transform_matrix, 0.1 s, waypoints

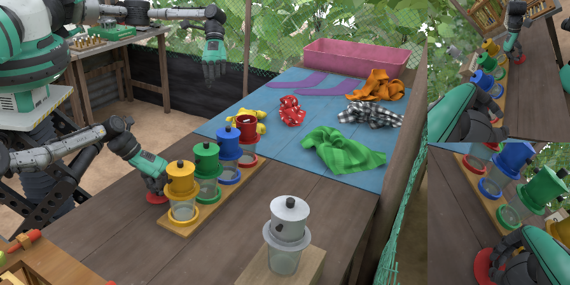R 388 -137 29, 0 -1 -100, 100 -1 0, 8, tips 15 33 124, 24 56 125, 6 57 125, -10 40 65, -21 39 59. L 507 196 221, 0 0 -100, 0 100 0, 5, tips 15 -32 124, 15 -61 125, 6 -44 74, -10 -40 66, -21 -39 60. Base. Camera 610 -924 649, -7 86 -51, 100 7 -1
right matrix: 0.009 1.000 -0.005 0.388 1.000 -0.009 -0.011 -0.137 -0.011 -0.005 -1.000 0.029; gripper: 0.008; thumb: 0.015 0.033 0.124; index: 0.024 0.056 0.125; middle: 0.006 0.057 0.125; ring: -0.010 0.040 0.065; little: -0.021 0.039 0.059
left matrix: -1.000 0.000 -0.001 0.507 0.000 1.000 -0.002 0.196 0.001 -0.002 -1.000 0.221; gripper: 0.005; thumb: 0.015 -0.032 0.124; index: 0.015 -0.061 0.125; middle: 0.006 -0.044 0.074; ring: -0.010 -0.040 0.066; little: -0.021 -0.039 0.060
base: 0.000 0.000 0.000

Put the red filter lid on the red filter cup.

right matrix: 0.009 1.000 0.007 0.388 1.000 -0.009 -0.002 -0.137 -0.002 0.007 -1.000 0.030; gripper: 0.000; thumb: 0.016 0.042 0.122; index: 0.023 0.054 0.124; middle: 0.006 0.053 0.124; ring: -0.010 0.040 0.062; little: -0.021 0.039 0.057
left matrix: -1.000 0.005 -0.001 0.507 0.005 1.000 -0.001 0.196 0.001 -0.001 -1.000 0.221; thumb: 0.015 -0.033 0.124; index: 0.015 -0.062 0.125
base: 0.001 0.000 -0.001
